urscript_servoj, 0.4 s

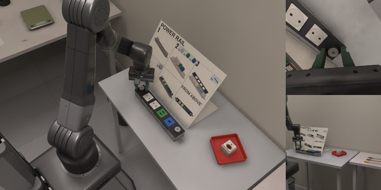R joints -19 35 103 0 42 -20, 469 73 61, 0 0 -100, -64 77 0, 36. Torso joints 425. Camera -56 -481 1005, 42 44 -80, 72 -69 0
servoj([-0.3337, 0.6100, 1.7993, 0.0026, 0.7269, -0.3575])
rq_move(171)
set_torso([0.425])

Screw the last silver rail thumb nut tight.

servoj([-0.3345, 0.6100, 1.8005, -0.0033, 0.7260, -1.2111])
